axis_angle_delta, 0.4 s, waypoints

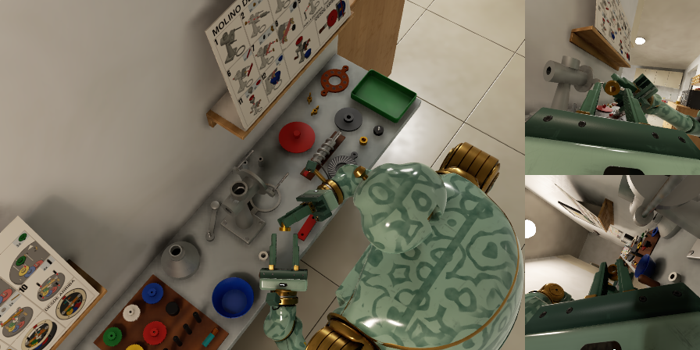R 385 9 952, 28 95 16, 61 -5 -79, 17. L 365 42 936, 51 -74 43, -83 -56 2, 40. Base. Camera -12 465 2315, 34 -34 -88, -79 -61 -7

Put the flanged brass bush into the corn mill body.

right position: 0.0 0.0 0.0; gripper: 0.0
left position: 0.7 -1.2 0.6; rotation: -0.85 -0.33 -0.41 0.7
base: 0.0 0.0 0.0
